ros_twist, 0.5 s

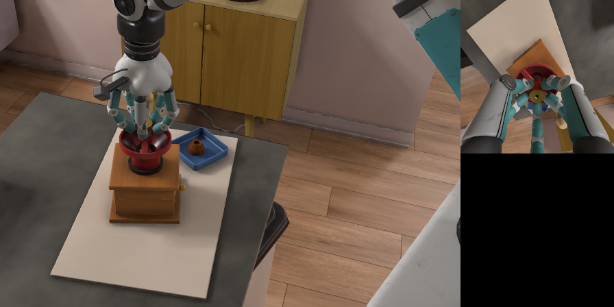R 684 51 203, 0 -1 -100, 63 -78 1, 33, tips 0 -25 147, 23 -7 146, 14 20 147, -14 19 147, -23 -8 146. Camera 68 660 868, 43 -63 -65, -78 -62 7

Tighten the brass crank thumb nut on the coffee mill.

twist: {linear: {x: 0.000, y: 0.001, z: 0.000}, angular: {x: 0.00, y: 0.00, z: 1.97}}
gripper: {position: 0.033}
thumb: {thumb_x: 0.000, thumb_y: 0.000, thumb_z: 0.000}
index: {index_x: 0.000, index_y: 0.000, index_z: 0.000}
middle: {middle_x: 0.000, middle_y: 0.000, middle_z: 0.000}
ring: {ring_x: 0.000, ring_y: 0.000, ring_z: 0.000}
little: {little_x: 0.000, little_y: 0.000, little_z: 0.000}
